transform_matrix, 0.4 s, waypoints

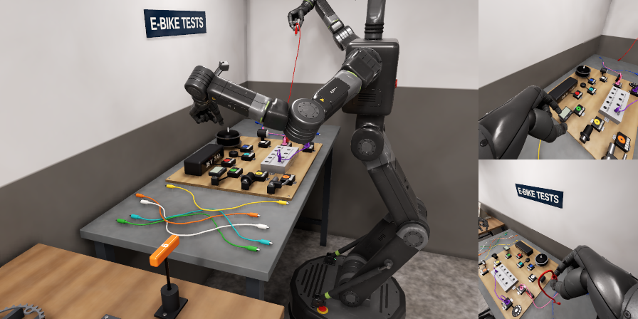R 392 -495 1380, -17 52 -83, 95 32 0, 1, tips 15 35 124, 16 56 125, 7 45 62, -10 43 56, -22 42 51. L 439 399 1112, -29 -49 -82, -87 50 1, 10, tips 15 -29 125, 15 -64 126, 6 -44 74, -10 -40 66, -21 -39 60. Base. Camera -69 1474 1421, 35 -87 -35, -93 -36 -2
right matrix: -0.270 0.947 -0.174 0.392 0.789 0.321 0.523 -0.495 0.552 0.004 -0.834 1.380; gripper: 0.001; thumb: 0.015 0.035 0.124; index: 0.016 0.056 0.125; middle: 0.007 0.045 0.062; ring: -0.010 0.043 0.056; little: -0.022 0.042 0.051
left matrix: -0.407 -0.867 -0.288 0.439 -0.714 0.499 -0.491 0.399 0.569 0.006 -0.822 1.112; gripper: 0.010; thumb: 0.015 -0.029 0.125; index: 0.015 -0.064 0.126; middle: 0.006 -0.044 0.074; ring: -0.010 -0.040 0.066; little: -0.021 -0.039 0.060
base: 0.000 0.000 0.000

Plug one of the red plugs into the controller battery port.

right matrix: -0.378 0.888 -0.263 0.349 0.725 0.461 0.512 -0.463 0.575 0.003 -0.818 1.323; gripper: 0.000; thumb: 0.019 0.064 0.111; index: 0.022 0.027 0.109; ring: -0.011 0.043 0.055; little: -0.022 0.041 0.051
left matrix: -0.408 -0.867 -0.287 0.439 -0.714 0.499 -0.491 0.398 0.569 0.005 -0.823 1.113; little: -0.021 -0.039 0.059
